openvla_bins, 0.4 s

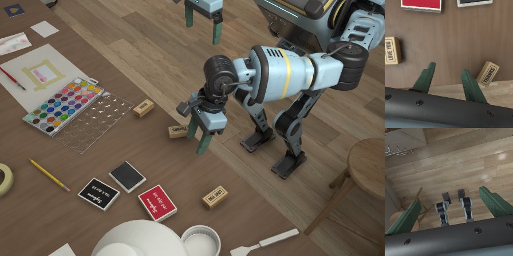R 30 -290 1131, 0 68 73, -65 -56 52, 110. L 10 36 975, -26 74 62, -42 -67 62, 50. Camera 820, 0 -68 -73

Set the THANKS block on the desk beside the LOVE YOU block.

128 128 128 128 128 128 255 107 95 174 130 154 147 116
